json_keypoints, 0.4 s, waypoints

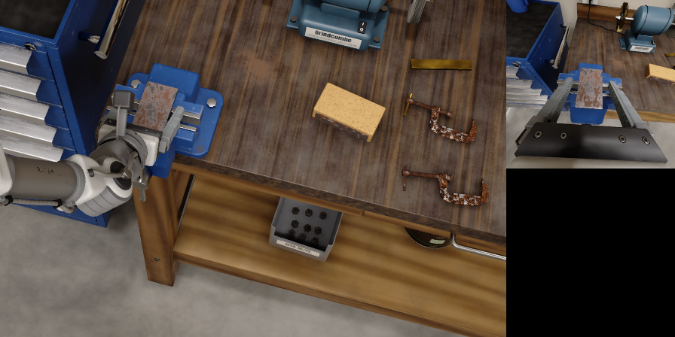R 647 -10 145, 82 0 -57, 0 -100 0, 70. Camera 56 -249 1262, 43 5 -90, 24 -97 6
{"arm": {"points": [548.6, -10.6, 213.0, 647.1, 34.8, 144.7, 647.3, -55.6, 144.6]}}

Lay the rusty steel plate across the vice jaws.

{"arm": {"points": [510.9, -11.6, 281.2, 609.5, 33.9, 212.9, 609.7, -56.5, 212.8]}}
